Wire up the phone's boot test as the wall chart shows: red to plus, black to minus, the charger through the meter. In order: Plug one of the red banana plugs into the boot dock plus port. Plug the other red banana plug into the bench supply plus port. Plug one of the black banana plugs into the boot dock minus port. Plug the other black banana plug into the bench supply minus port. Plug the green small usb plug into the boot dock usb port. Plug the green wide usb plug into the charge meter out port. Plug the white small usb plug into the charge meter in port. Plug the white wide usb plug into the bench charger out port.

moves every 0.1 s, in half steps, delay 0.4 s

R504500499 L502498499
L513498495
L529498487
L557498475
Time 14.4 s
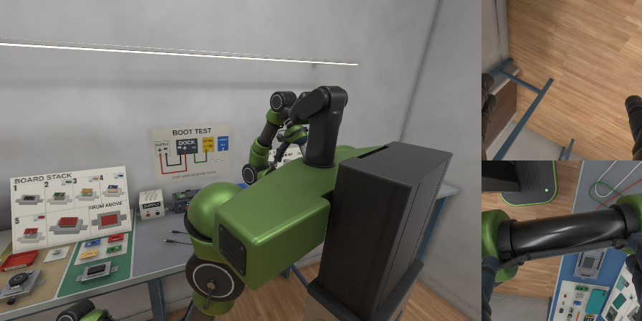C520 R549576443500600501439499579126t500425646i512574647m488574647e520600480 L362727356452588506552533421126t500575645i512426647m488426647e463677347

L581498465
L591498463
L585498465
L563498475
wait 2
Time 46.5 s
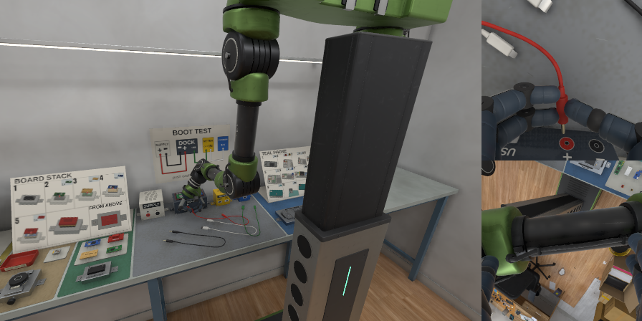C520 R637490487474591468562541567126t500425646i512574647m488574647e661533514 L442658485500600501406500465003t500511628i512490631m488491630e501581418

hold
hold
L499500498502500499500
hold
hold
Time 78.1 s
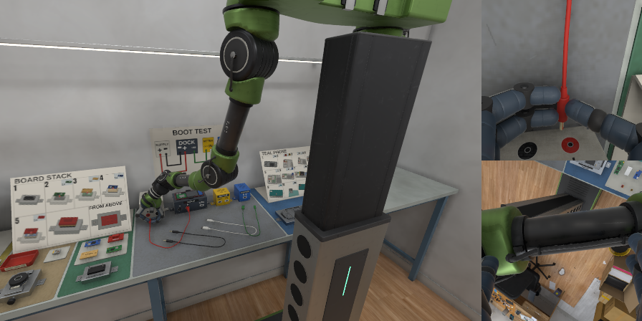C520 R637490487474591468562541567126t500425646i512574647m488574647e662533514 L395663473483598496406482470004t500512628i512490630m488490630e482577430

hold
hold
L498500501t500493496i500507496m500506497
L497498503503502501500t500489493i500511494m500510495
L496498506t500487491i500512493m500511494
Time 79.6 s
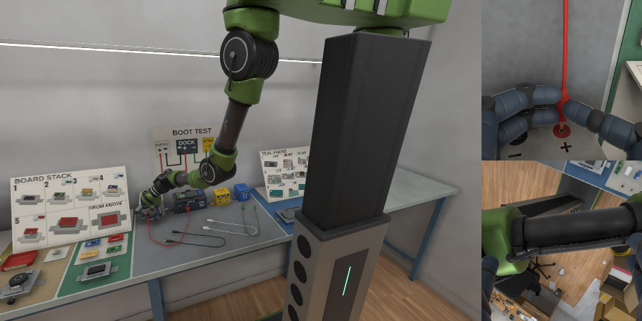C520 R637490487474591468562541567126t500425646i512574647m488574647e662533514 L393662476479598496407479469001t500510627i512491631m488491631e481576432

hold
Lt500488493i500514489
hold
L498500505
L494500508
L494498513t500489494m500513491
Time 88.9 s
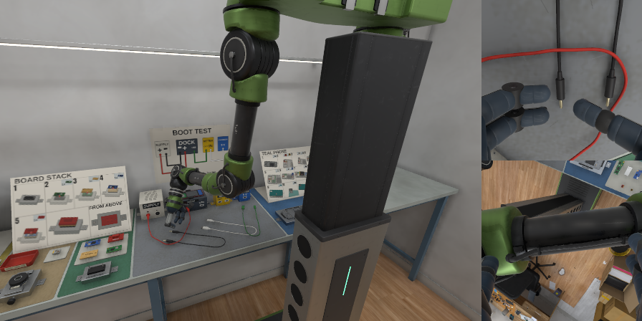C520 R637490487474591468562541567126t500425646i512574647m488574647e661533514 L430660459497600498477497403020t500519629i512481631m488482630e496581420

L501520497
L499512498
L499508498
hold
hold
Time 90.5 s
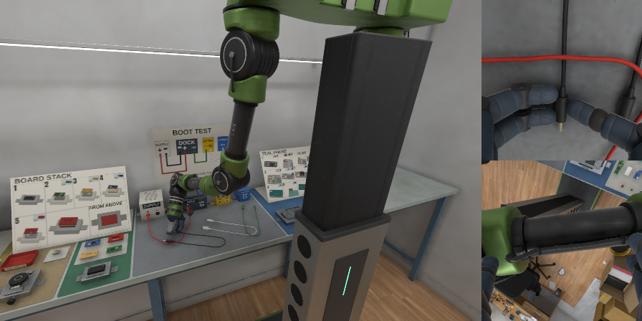C520 R637490487474591468562541567126t500425646i512574647m488574647e661533514 L430668459497600497481497402006t500512630i512489631m488489631e493580423

Lt500493496
Li500506498m500504498
Lt500496498i500505498
Lt500497499i500504499m500503499
hold
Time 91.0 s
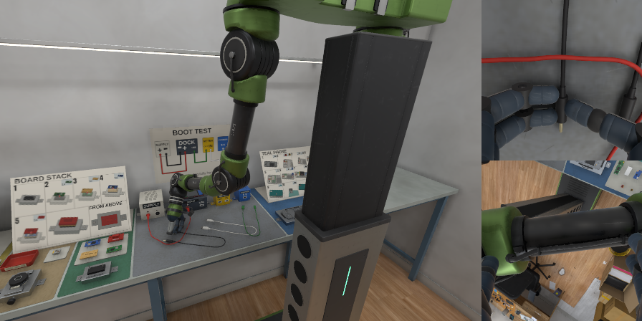C520 R637490487474591468562541567126t500425646i512574647m488574647e661533514 L430668459497600497481497402004t500511628i512489630m488490630e493580423

hold
L499492498t500495498m500504498
L499482498t500496498m500503498
L499464498
L499452498500502500500i500504498
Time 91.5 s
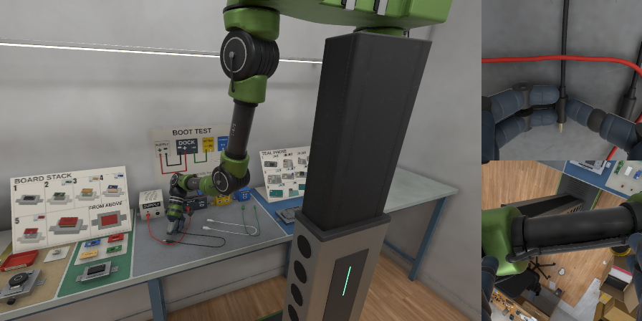C520 R637490487474591468562541567126t500425646i512574647m488574647e661533514 L430668459497600497481497402005t500511628i512489630m488489630e493580423

L499444504504512501500
L501444515512524498500
L502454529519544493500
L504468541524558489500
L502482548527570486500
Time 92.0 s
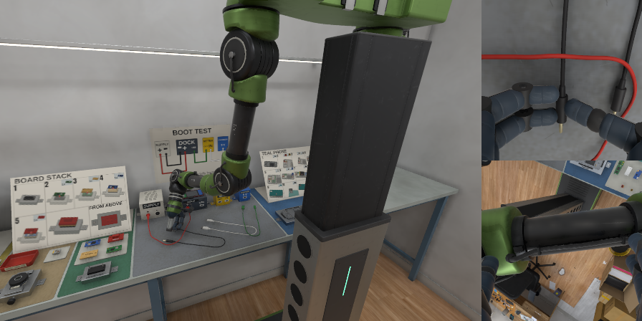C520 R637490487474591468562541567126t500425646i512574647m488574647e661533514 L430660460497600499478498403005t500511629i512489631m488489630e495581421

L501492551529574485500
L500498553527576482500
L499500556527576480500
L497506558524574477500
L496512561521572476500i500505497
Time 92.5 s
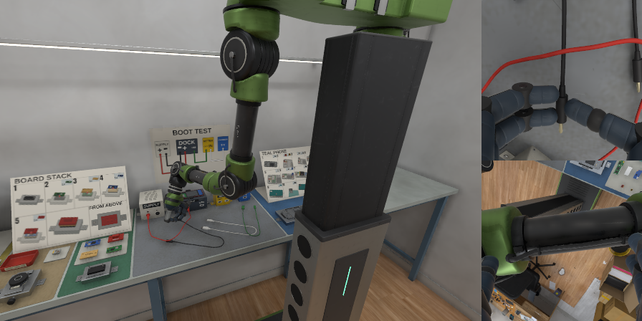C520 R637490487474591468562541567126t500425646i512574647m488574647e661533514 L431655468506599513445514418005t500511629i512489631m488489630e499581417

L495520557515562478500m500504498
L493526551511548483500t500495498i500506497
L493528539507528489500t500495497m500505498
L493528528
L493522517t500494497
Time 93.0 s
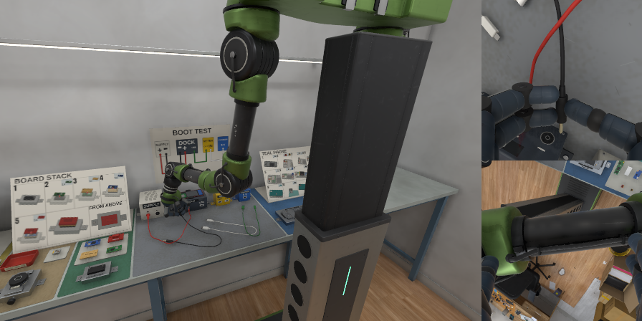C520 R637490487474591468562541567126t500425646i512574647m488574647e661533514 L431657481533593518416537461005t500511629i512489630m488490630e493580422

L495518510t500496499i500504498m500503499
L496510506
hold
Lt500496498m500503498
hold
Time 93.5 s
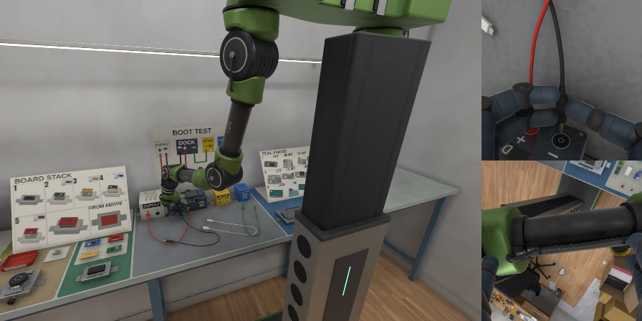C520 R637490487474591468562541567126t500425646i512574647m488574647e662533514 L430662486537591517414541470004t500511629i512489630m488490630e486578428

hold
L498498501500502500500t500493495i500506497m500505497
L498496505t500490493i500509495m500508496
L494496508501504502500t500490493
L494496508503504501500t500490494
L494498508i500510495
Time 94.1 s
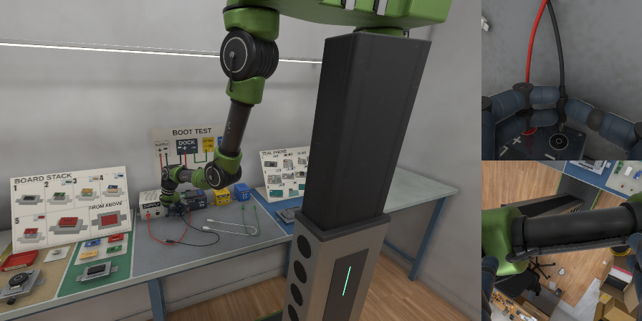C520 R637490487474591468562541567126t500425646i512574647m488574647e662533514 L430663487537591517414541470004t500511629i512489630m488490630e486578428

L494498508t500492496m500509494
L494500508i500510494
L496500508
L495500510
L493498511
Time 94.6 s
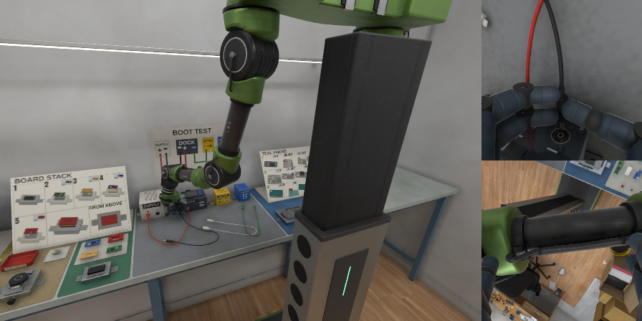C520 R637490487474591468562541567126t500425646i512574647m488574647e662533514 L429662489537591517413540472001t500509627i512490631m488490631e485578430

L495498510500500500500i500510493m500510494
L496498506t500491495i500512492m500511493
Lt500489494i500513491m500512492
Lm500513492
hold
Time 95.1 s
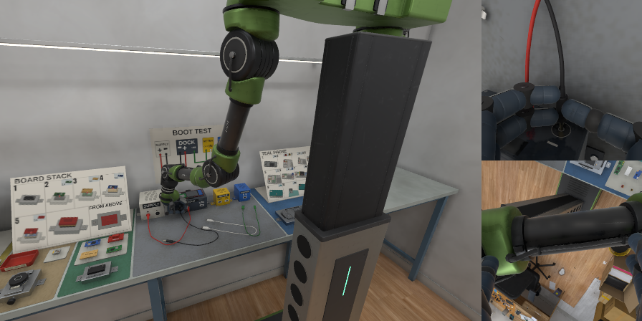C520 R637490487474591468562541567126t500425646i512574647m488574647e662533514 L428662491537591517413540472001t500509627i512490631m488490630e483577431

hold
L496498506
L493498511
L493498515
L493498515
L492498518
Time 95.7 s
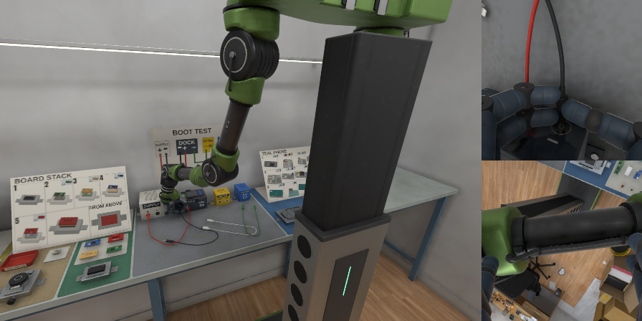C520 R637490487474591468562541567126t500425646i512574647m488574647e661533514 L428662491537591516413541472001t500509627i512490631m488490630e483577432

L490496520i500514490m500513491
L489496523
L488496526
hold
Lt500487491i500512492m500512493
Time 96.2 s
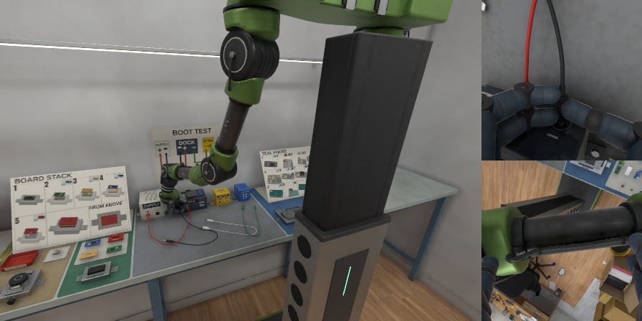C520 R637490487474591468562541567126t500425646i512574647m488574647e661533514 L427662493538591516413541472001t500509627i512490631m488490630e481576433

hold
hold
hold
L494496508
L498496501
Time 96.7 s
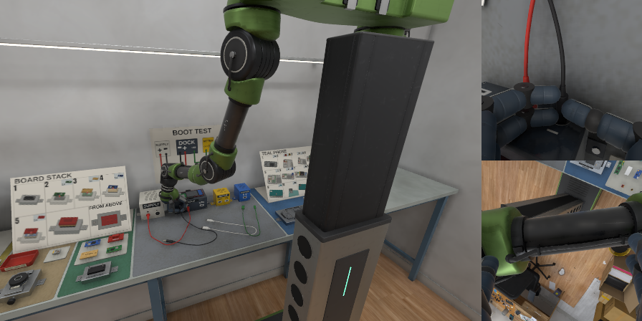C520 R637490486474591468562541567126t500425646i512574647m488574647e661533514 L427662494538591516413541472001t500509627i512490631m488490630e480575434

L501496496
L502496493
L502496493
hold
hold
hold
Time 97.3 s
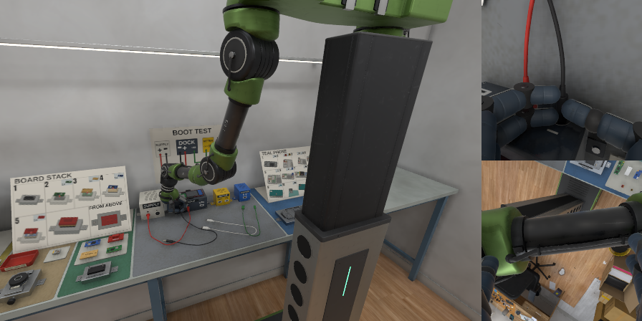C520 R637490488474591468562541567126t500425646i512574647m488574647e661533514 L427662494537591517413541472001t500509627i512490631m488490630e481576433

hold
hold
L501498497
hold
hold
L501498496
